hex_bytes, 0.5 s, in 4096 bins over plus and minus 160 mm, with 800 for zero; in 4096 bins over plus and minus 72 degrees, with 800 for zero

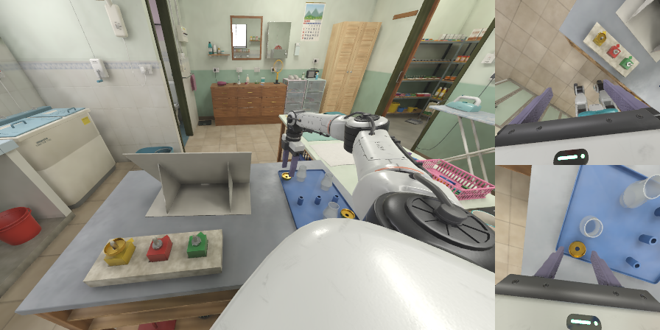R 199 478 657, 0 100 0, 24 0 -97, 68. L -348 147 45, 0 100 0, 62 0 78, 128. Base. Head -52 34. Camera 539, 0 57 82, 100 0 0

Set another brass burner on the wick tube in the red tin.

7F87FD8C0800800800786800800800800800800000800800800800800
